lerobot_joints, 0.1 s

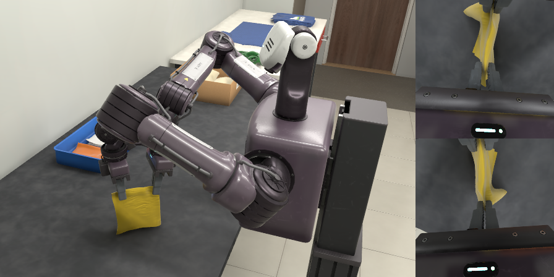R joints 116 22 -104 117 -72 15 147, 399 -22 117, 8 7 -99, 62 -79 0, 3. L joints 124 14 -122 95 -60 35 29, 476 36 118, -8 -7 -99, -62 79 0, 10. Torso joints 634. Base. Camera -37 994 845, 25 -86 -45, -95 -30 6
{"right_j1.pos": 116.3, "right_j2.pos": 22.2, "right_j3.pos": -104.1, "right_j4.pos": 116.6, "right_j5.pos": -72.0, "right_j6.pos": 14.8, "right_j7.pos": 146.8, "right_grip.pos": 3, "left_j1.pos": 123.8, "left_j2.pos": 14.3, "left_j3.pos": -122.5, "left_j4.pos": 95.4, "left_j5.pos": -60.2, "left_j6.pos": 35.4, "left_j7.pos": 28.8, "left_grip.pos": 9, "t1.pos": 634.2, "forward.pos": 0.0, "left.pos": 0.0, "turn_left.pos": 0.0}

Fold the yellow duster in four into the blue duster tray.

{"right_j1.pos": 121.3, "right_j2.pos": 22.3, "right_j3.pos": -106.5, "right_j4.pos": 115.4, "right_j5.pos": -70.0, "right_j6.pos": 19.2, "right_j7.pos": 139.7, "right_grip.pos": 0, "left_j1.pos": 125.3, "left_j2.pos": 15.4, "left_j3.pos": -121.2, "left_j4.pos": 95.1, "left_j5.pos": -62.3, "left_j6.pos": 36.5, "left_j7.pos": 33.2, "left_grip.pos": 7, "t1.pos": 633.5, "forward.pos": 0.1, "left.pos": -0.2, "turn_left.pos": 0.0}
